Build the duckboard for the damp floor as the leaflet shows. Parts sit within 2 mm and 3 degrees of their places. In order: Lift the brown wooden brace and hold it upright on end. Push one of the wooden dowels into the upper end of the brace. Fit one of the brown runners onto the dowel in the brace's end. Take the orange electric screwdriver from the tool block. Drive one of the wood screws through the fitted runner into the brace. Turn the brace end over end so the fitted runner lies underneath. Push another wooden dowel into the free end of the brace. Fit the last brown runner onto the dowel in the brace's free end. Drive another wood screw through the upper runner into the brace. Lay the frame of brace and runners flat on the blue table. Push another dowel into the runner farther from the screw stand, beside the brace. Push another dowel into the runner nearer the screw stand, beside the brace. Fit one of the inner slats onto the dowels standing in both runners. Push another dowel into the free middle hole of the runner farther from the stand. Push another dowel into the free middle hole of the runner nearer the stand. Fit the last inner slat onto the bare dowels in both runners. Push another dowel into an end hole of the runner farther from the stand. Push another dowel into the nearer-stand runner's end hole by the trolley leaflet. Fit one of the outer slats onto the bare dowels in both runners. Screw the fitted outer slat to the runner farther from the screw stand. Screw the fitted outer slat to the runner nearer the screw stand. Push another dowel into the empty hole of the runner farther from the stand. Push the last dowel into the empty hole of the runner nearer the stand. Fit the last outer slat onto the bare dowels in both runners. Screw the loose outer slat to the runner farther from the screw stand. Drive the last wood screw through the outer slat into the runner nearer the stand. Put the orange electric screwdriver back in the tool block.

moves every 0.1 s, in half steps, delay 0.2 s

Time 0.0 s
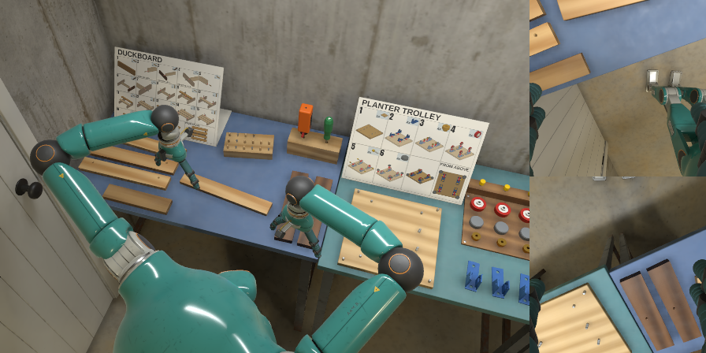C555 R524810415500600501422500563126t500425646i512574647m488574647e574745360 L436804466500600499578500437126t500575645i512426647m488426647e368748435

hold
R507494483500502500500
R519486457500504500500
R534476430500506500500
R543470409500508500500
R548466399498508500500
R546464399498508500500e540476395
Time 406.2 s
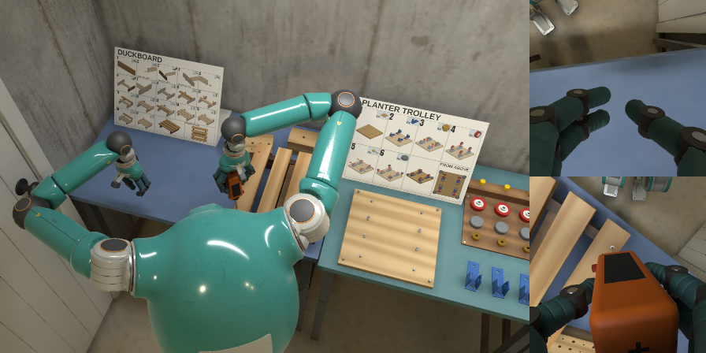C555 R478811462495600496408493461035t500478642i512529647m488530647e554747479 L397838474500600501411499545013t500515646i512486647m488486647e346787420

hold
R504504501
R504484501
R504456506500506500500
R510434512500508500500
R538448535501520496500t500534483m500468488
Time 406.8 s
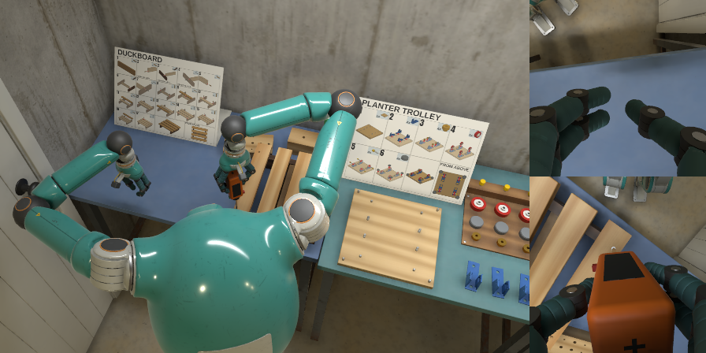C555 R479809462495600495408494462035t500477643i512529647m488529647e555745479 L397838475500600501411499545013t500515646i512486647m488486647e346787420

R563474561502532494500
R572488571502536494500
R566492564502532494500e552496468
R549496546502524494500
R531496531501516496500
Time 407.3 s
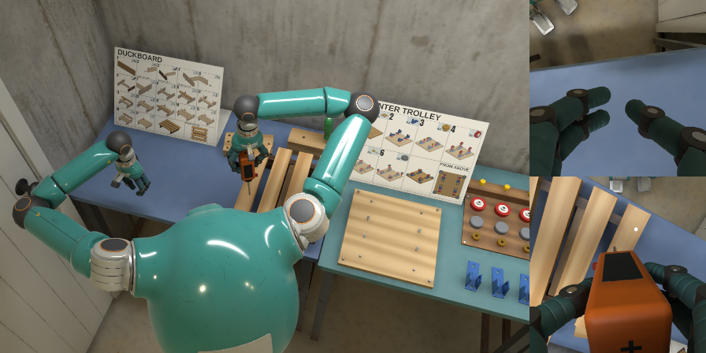C555 R494799476498600498401498487035t500476643i512528647m488529647e569743471 L397838475499600501411499545013t500515646i512486647m488486647e346787420

R515498516501508496500
hold
hold
hold
R500500500
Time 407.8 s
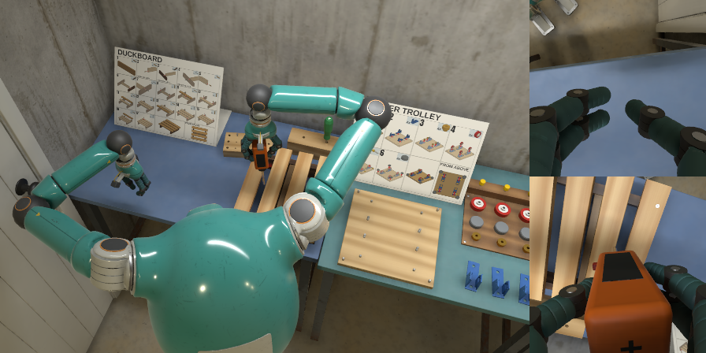C555 R498799480501600499400501494035t500476643i512528647m488529647e571743469 L397838475499600501411499545013t500515646i512486647m488486647e346787420

hold
B503505499
B508513499
B514521498
B516525498
B515525498
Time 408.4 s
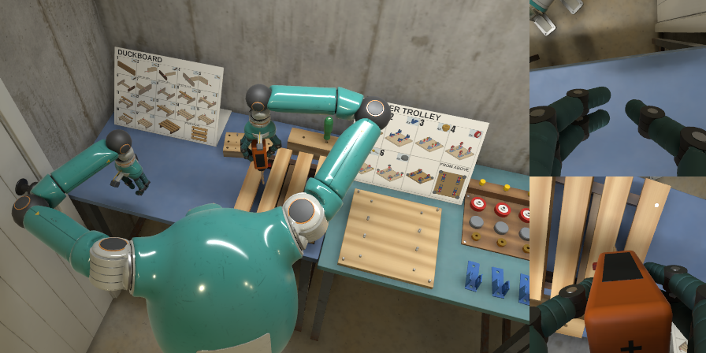C555 R496799481500600499400500495035t500476643i512528647m488529647e566743470 L394838476499600501411499545013t500515646i512486647m488486647e341787422

B512519499
B506509499
hold
hold
hold
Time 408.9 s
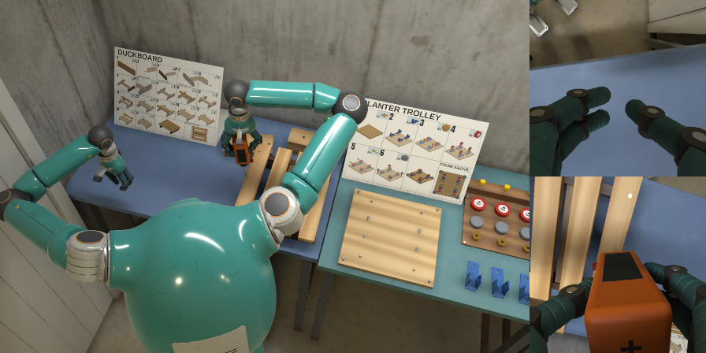C555 R484799485501600499400501495035t500476643i512528647m488529647e557743473 L382838480500600501411499545013t500515646i512486647m488486647e332787425

hold
hold
hold
hold
hold
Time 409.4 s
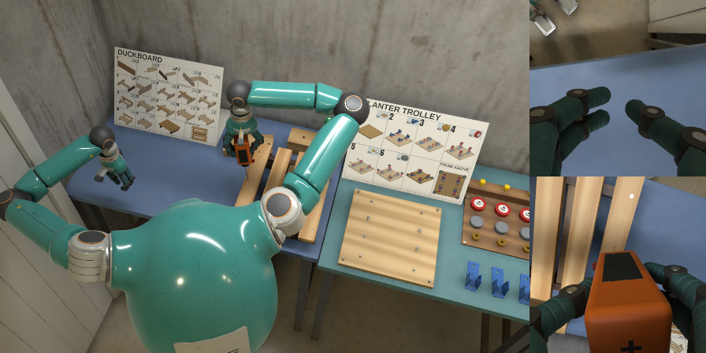C555 R485799485501600499400501495035t500476643i512528647m488529647e558743473 L383838480500600501411499545013t500515646i512486647m488486647e332787425

hold
R494492528502512501500
R491494562501526503500 L500500500
R487502591501536504500
R484510607501542504500
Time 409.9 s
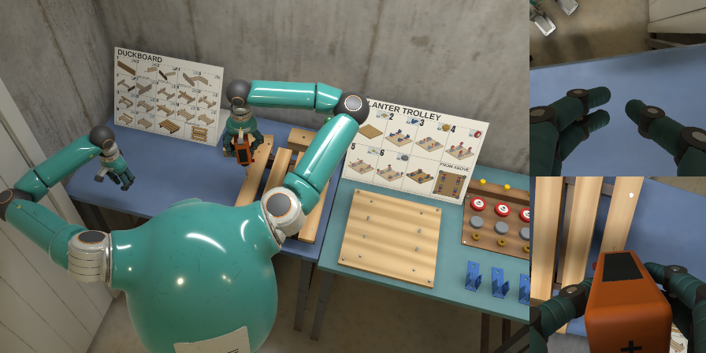C555 R484798491500600500400500504035t500476643i512528647m488529647e556743474 L383838480499600501411499545013t500515646i512486647m488486647e332787425

R482510612501544503500
R481510614501546503500e451510530
R483510615502546505500e448508528
R483510615502546505500t500535482i500469488m500469489e441512528
R483510615503546503500e432516529
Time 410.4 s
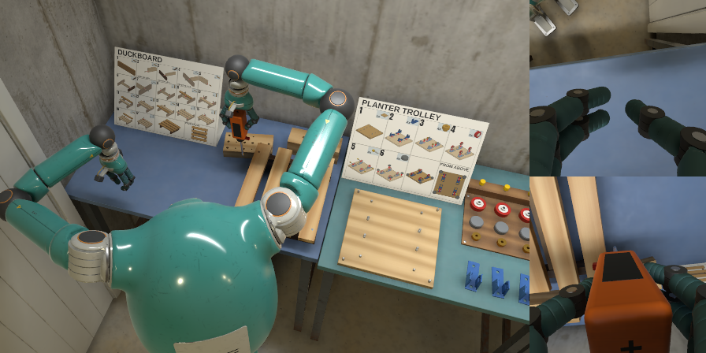C555 R480801518497600500408497540035t500476643i512528647m488529647e545747481 L383838480499600501411499545013t500515646i512486647m488486647e332787425

R481510614503546503500e424518530
R482512604503542503500e423520526
R485516586503534503500e427520521
R491522550504520501500e454518511
R498528518e485516505
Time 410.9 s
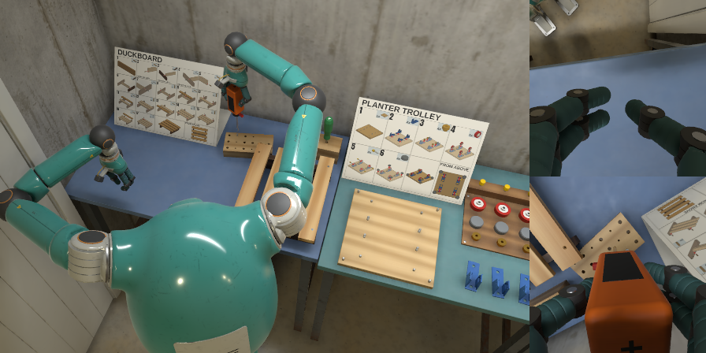C555 R476804547494600503431494572035t500477643i512529647m488529647e525752489 L383838480500600501411499545013t500515646i512486647m488486647e332787425

R499520502e501508503
R500508500
hold
hold
hold
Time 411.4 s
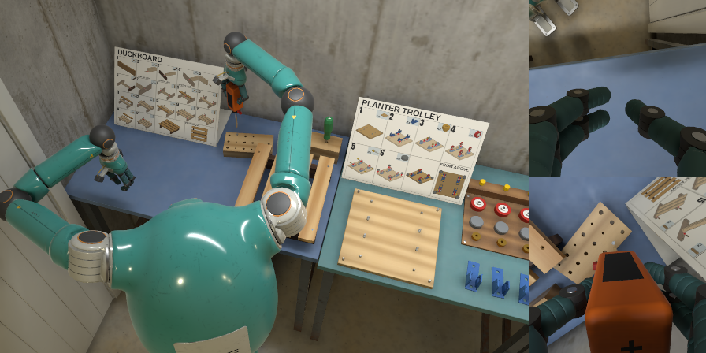C555 R475809551494600504436493576035t500477643i512529647m488529647e524754489 L383838480500600501411499545013t500515646i512486647m488486647e332787425

hold
R500500500
hold
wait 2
R496504499498502499500
R494510498497502497500
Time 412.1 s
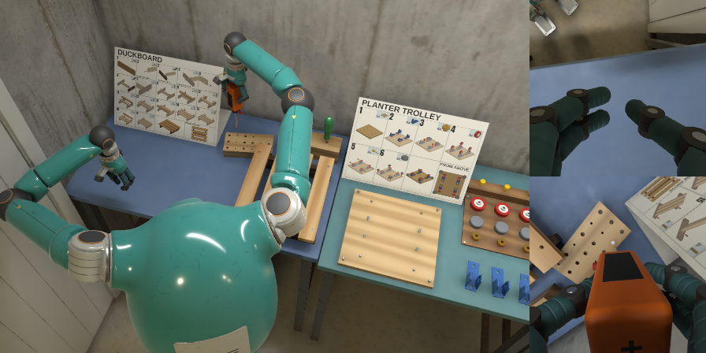C555 R475809551494600505436493576035t500477643i512529647m488529647e524755489 L383838480500600501411499545013t500515646i512486647m488486647e332787425

hold
hold
hold
R500498500
hold
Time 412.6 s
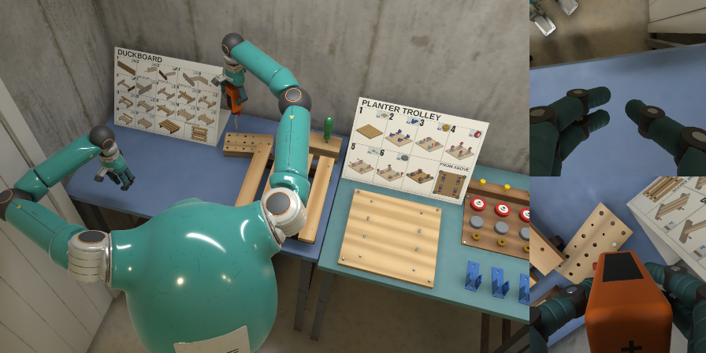C555 R474811551495600503436495577035t500477643i512529647m488529647e522755490 L383838480500600501411499545013t500515646i512486647m488486647e332787425

R498506499
R500520500
R500528500
R500524500
R500514500
R500508500
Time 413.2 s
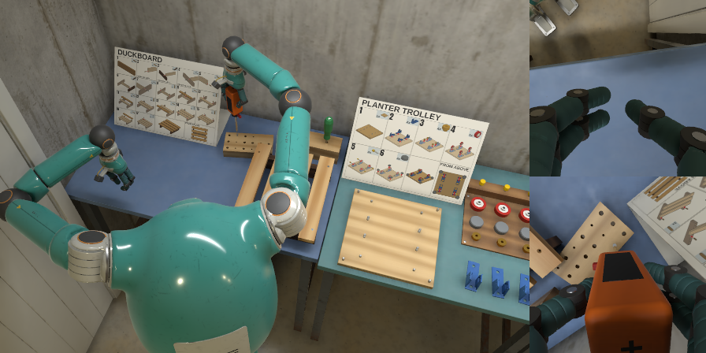C555 R474816551495600503436495577035t500477643i512529647m488529647e522758490 L383838480500600501411499545013t500515646i512486647m488486647e332787425

R500508500
R500508500
R501510498
R501512498
R500514500
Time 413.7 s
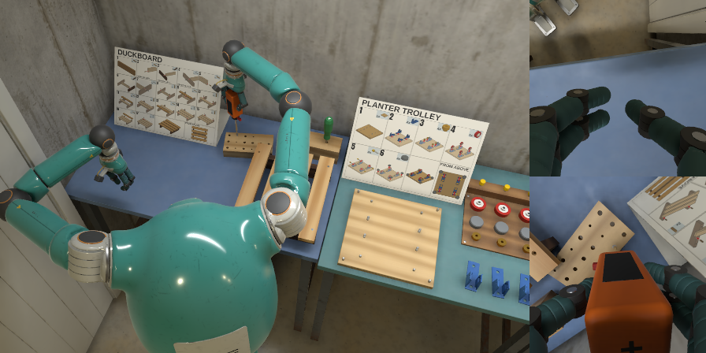C555 R474818551495600504436494577035t500477643i512529647m488529647e522759490 L383838480500600501411499545013t500515646i512486647m488486647e332787425

hold
hold
hold
R503502499
R503490499
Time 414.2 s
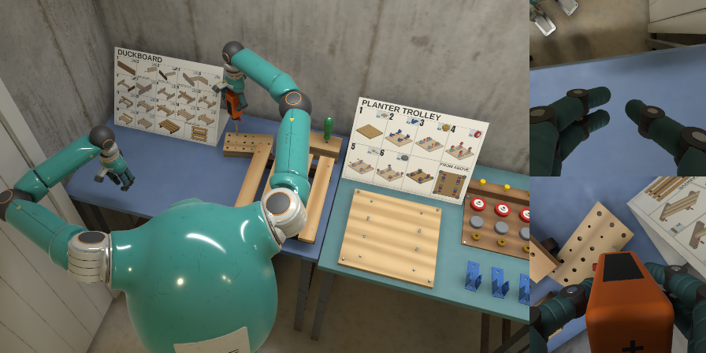C555 R474819551495600504436494577035t500477643i512529647m488529647e522760490 L383838480500600501411499545013t500515646i512486647m488486647e332787425

R502472501
R500452500
R500442500
R498444499
R509452486500496500500e512470491
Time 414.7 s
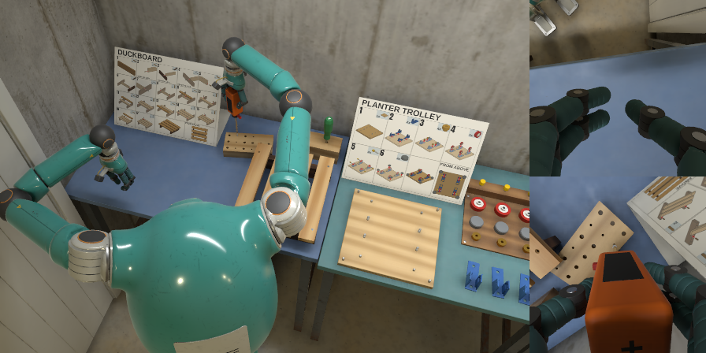C555 R475811551495600503436494577035t500477643i512529647m488529647e522756490 L383838480499600501411499545013t500515646i512486647m488486647e332787425

R530464464500490500500e554468485
R552466442500486500500e589470476
R566464421498484499500e606474465
R570460415500482500500t500535481i500469489e606474457
R567460418500480500500e596476451
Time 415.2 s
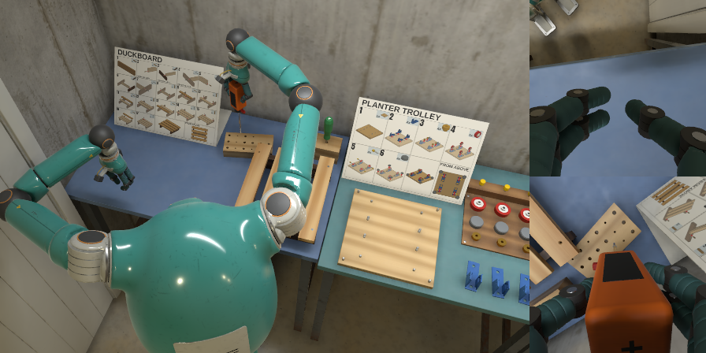C555 R482801542495600503430495572035t500477643i512529647m488529647e538749485 L383838480500600501411499545013t500515646i512486647m488486647e332787425

R553476434497484501500e572484459
R534496459497490501500
R516510480
hold
hold
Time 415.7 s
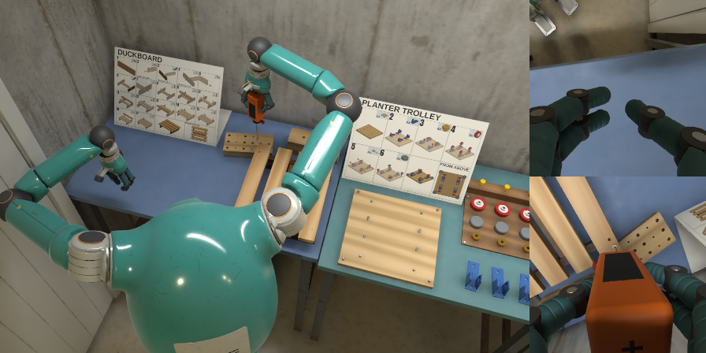C555 R496797525494600502422494562035t500477643i512529647m488529647e555745476 L383838480500600501411499545013t500515646i512486647m488486647e332787425

hold
hold
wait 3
R502496501
hold
hold
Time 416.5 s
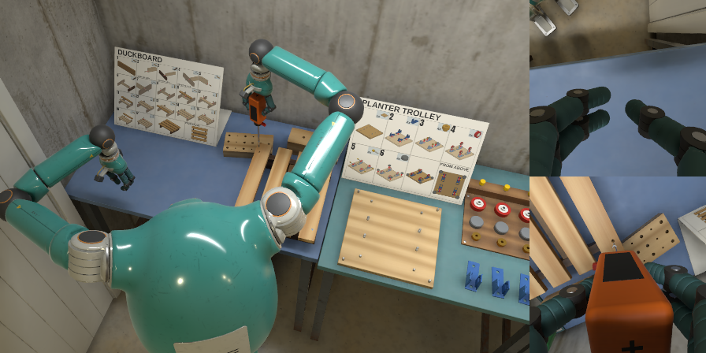C555 R496797525495600502422495562035t500477643i512529647m488529647e555745476 L383838480500600501411499545013t500515646i512486647m488486647e332787425

hold
R497510497
R496522492
R498524493
R501520498502498501500
R500518500
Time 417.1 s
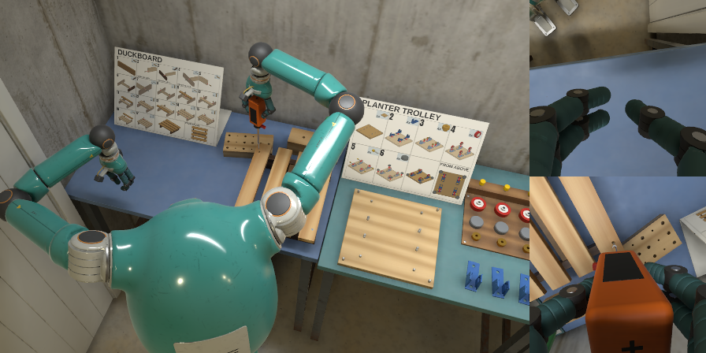C555 R495800524495600502422495562035t500477643i512529647m488529647e555747476 L383838480500600501411499545013t500515646i512486647m488486647e332787425

R500518500500500500500
R500518500
R500520500
R500518500
R498514499
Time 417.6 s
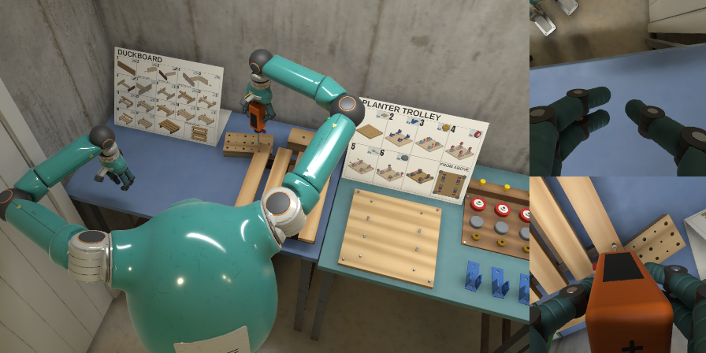C555 R495806524495600502421494562035t500477643i512529647m488529647e556749476 L383838480500600501411499545013t500515646i512486647m488486647e332787425

hold
R501506498
hold
hold
hold
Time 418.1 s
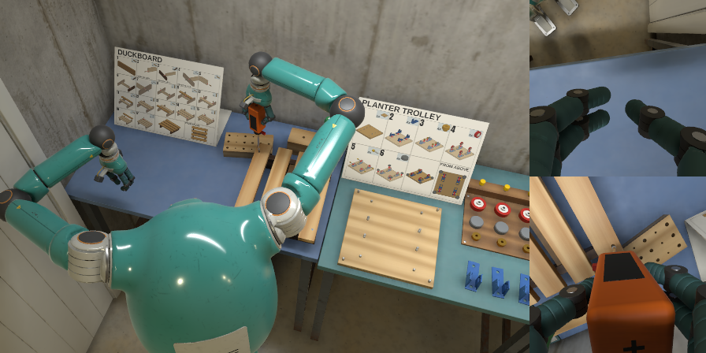C555 R495807524494600503421494561035t500477643i512529647m488529647e556750476 L383838480500600501411499545013t500515646i512486647m488486647e332787425

R502508501
R502512501
R500518500
R500522500
R503524499
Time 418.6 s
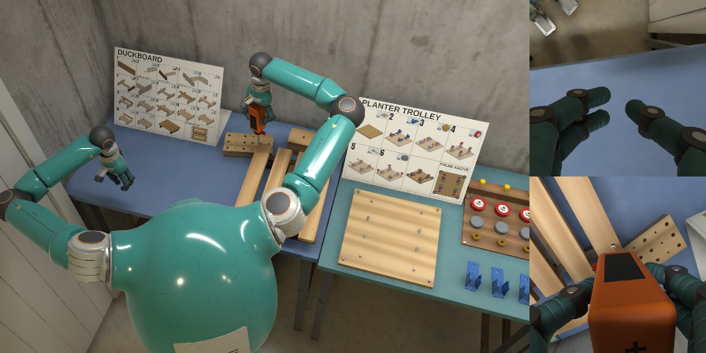C555 R495807524494600503421494561035t500478642i512529647m488530647e556750476 L383838480500600501411499545013t500515646i512486647m488486647e332787425

R504526499t500532485i500467488m500466488
R504526499
R504526499
R504528499
hold
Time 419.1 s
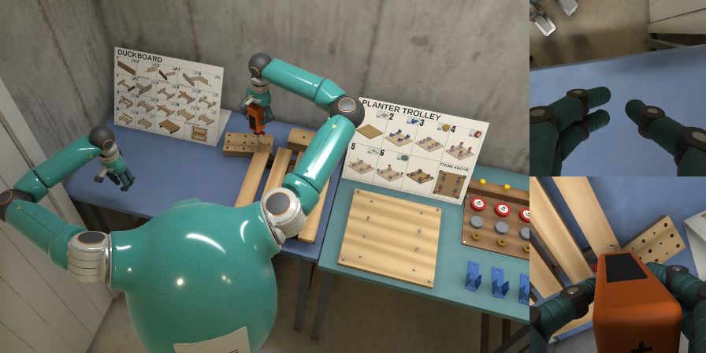C555 R494808524494600503421493561035t500478642i512530647m488530647e556750476 L383838479500600501411499545013t500515646i512486647m488486647e332787425

hold
hold
R504526499
R504526499
R504526499
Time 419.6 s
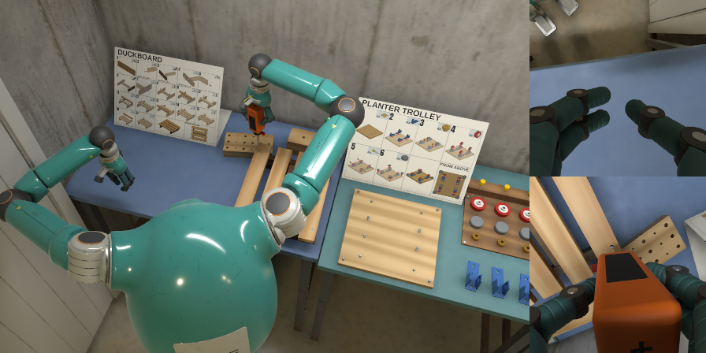C555 R494808524494600503421493561035t500478642i512530647m488530647e556750476 L383838479500600501411499545013t500515646i512486647m488486647e332787425

R504528499
hold
hold
R504528499
hold
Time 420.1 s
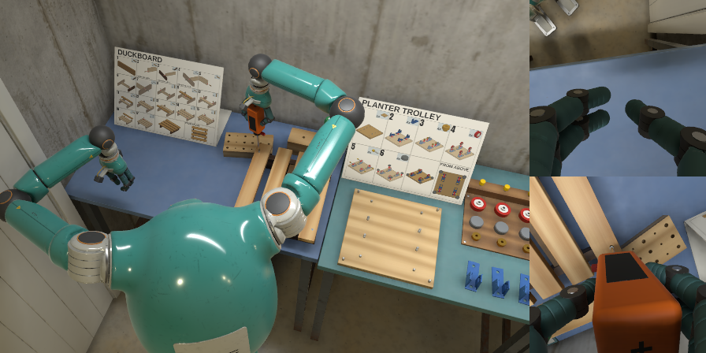C555 R494809524494600503421493561035t500478642i512530647m488530647e556750477 L383838479500600501411499545013t500515646i512486647m488486647e332787425

hold
R504528499
hold
R504528499
hold
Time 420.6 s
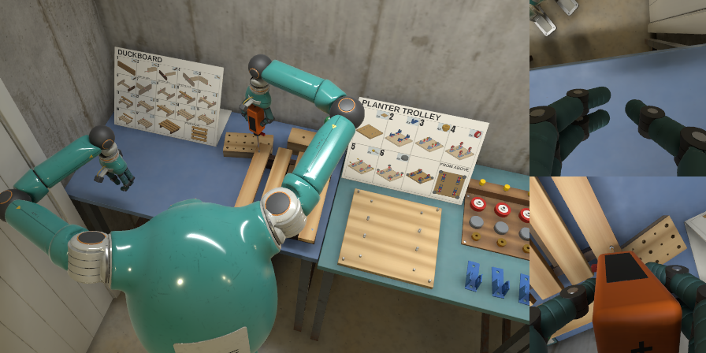C555 R494809524494600503421493561035t500478642i512530647m488530647e556751477 L383838479500600501411499545013t500515646i512486647m488486647e332787425

R504528501
hold
R506528500
hold
R504528499
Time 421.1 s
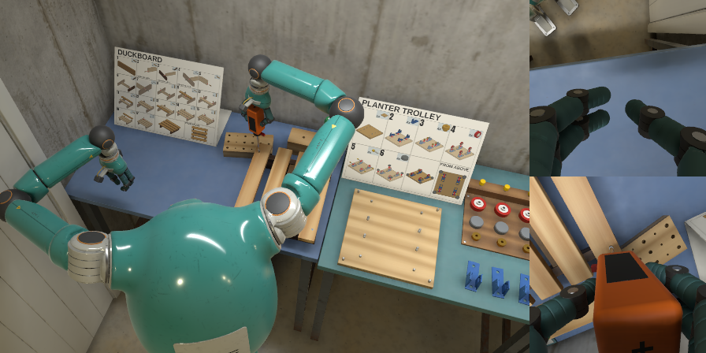C555 R494810525494600503421493561035t500478642i512530647m488530647e556751477 L383838479500600501411499545013t500515646i512486647m488486647e332787425

R504530499
hold
hold
hold
R504528499
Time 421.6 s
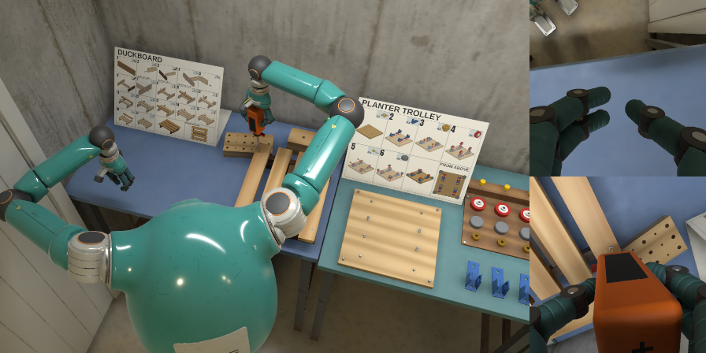C555 R494810525494600503421493560035t500478642i512530647m488530647e556751477 L383838479500600501411499545013t500515646i512486647m488486647e332787425

R504530499
hold
hold
hold
R506530500
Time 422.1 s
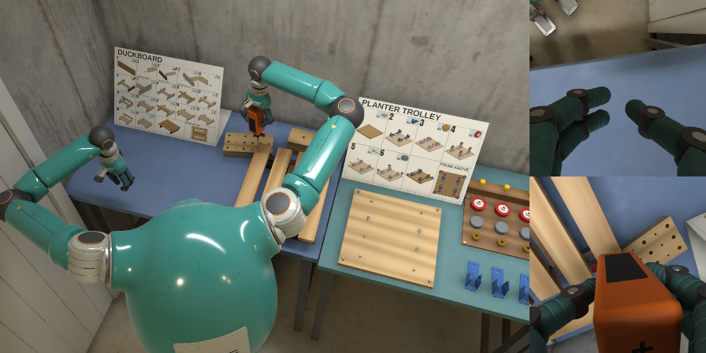C555 R494810524494600503421493560035t500478642i512530647m488530647e556751477 L383838479500600501411499545013t500515646i512486647m488486647e332787425

hold
hold
hold
R504530499
hold
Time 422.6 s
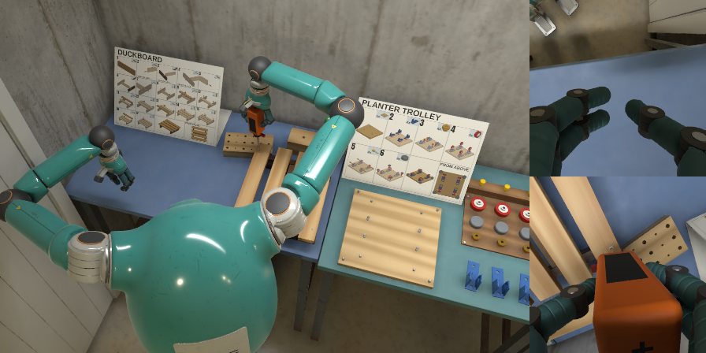C555 R494811525494600503420493560035t500478642i512530647m488530647e556751477 L383838479500600501411499545013t500515646i512486647m488486647e332787425

hold
R506530500
hold
R506530500
hold
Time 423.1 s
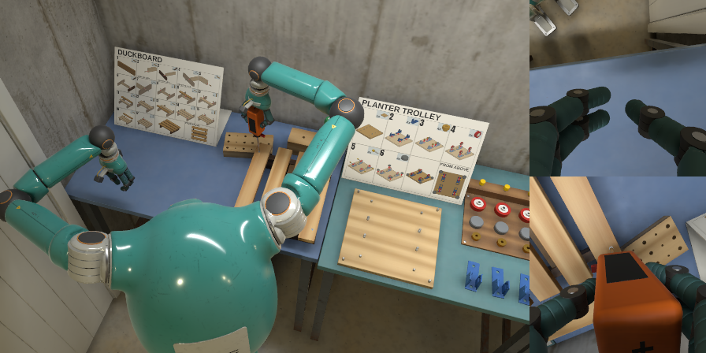C555 R494811525494600503420493560035t500478642i512530647m488531647e556752477 L383838479500600501411499545013t500515646i512486647m488486647e332787425

R504530499
hold
R504530499
R506530500
hold
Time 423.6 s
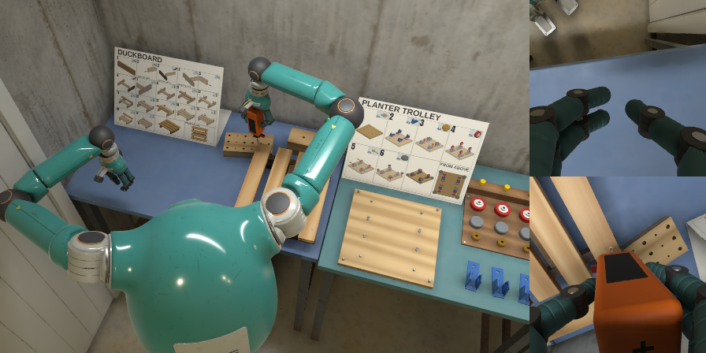C555 R494811524494600503420493560035t500478642i512530647m488531647e556752477 L383838479500600501411499545013t500515646i512486647m488486647e332787425

hold
R506512500
R508490503
R513462507498512499500
R520440509500520500500
R543452517500536500500t500534483m500468488
R567484526500554500500
